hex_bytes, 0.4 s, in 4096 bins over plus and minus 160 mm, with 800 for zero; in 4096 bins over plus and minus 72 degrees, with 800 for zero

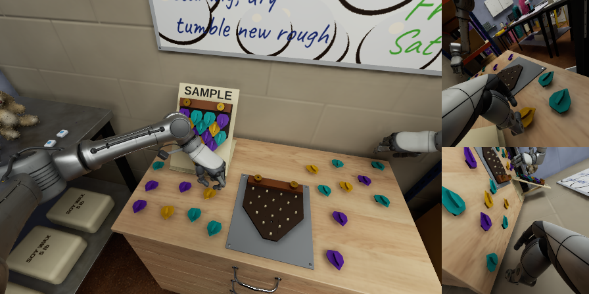R 586 548 535, 9 86 50, -96 -7 28, 29, tips 13 19 134, 16 82 136, 7 47 80, -11 44 71. L -32 583 420, 3 100 -7, -92 5 39, 5, tips 17 -35 122, 19 -66 124, 7 -47 80, -11 -44 71. Base. Camera 629, 0 69 72, 100 0 0

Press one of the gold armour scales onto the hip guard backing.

800800800800800800B7C8008008008008008008008008008008008008058388868017F37DAF47800800800800800800800800800800800800800800800
